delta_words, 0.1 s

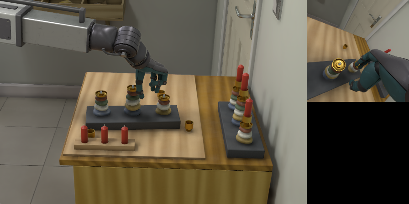R 5 728 1407, 0 100 1, 66 0 75, 44, tips 15 16 122, 24 76 123, 6 75 123, -9 32 78, -18 32 70. Base. Camera 1667, 1 48 88, 100 -3 0

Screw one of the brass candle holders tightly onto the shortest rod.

R right 51 down 12 near 7 tipaway 0 close 7t500506500i500498500m500499500r500499499l500500500 B500500500
